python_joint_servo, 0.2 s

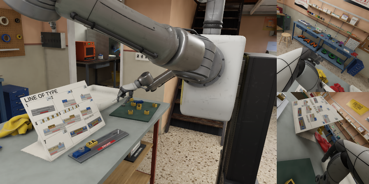R joints 17 83 -54 102 -24 0 78, 576 -423 97, 38 -3 -92, 71 65 27, 25, tips 14 22 134, 16 80 135, 7 47 80, -11 44 71. L joints 97 72 -51 117 -107 78 -49, 582 99 588, 43 -70 -57, -80 -59 11, 104, tips 9 10 133, 25 -112 135, 6 -113 135, -11 -113 131. Torso joints 837. Base. Camera 59 791 542, 30 -91 -27, -94 -33 4
right.servo_j([0.301, 1.451, -0.950, 1.783, -0.411, 0.004, 1.353])
right.gripper.move(0.025)
right.move_thumb(0.014, 0.022, 0.134)
right.move_index(0.016, 0.080, 0.135)
right.move_middle(0.007, 0.047, 0.080)
right.move_ring(-0.011, 0.044, 0.071)
left.servo_j([1.692, 1.252, -0.893, 2.038, -1.869, 1.361, -0.864])
left.gripper.move(0.104)
left.move_thumb(0.009, 0.010, 0.133)
left.move_index(0.025, -0.112, 0.135)
left.move_middle(0.006, -0.113, 0.135)
left.move_ring(-0.011, -0.113, 0.131)
torso.move(0.837)
base.move(0.000, 0.000, 0.000)

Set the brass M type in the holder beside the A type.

right.servo_j([0.078, 1.374, -0.676, 1.704, -0.323, -0.017, 1.392])
left.servo_j([1.692, 1.251, -0.893, 2.037, -1.871, 1.362, -0.863])
base.move(0.000, 0.000, -0.001)
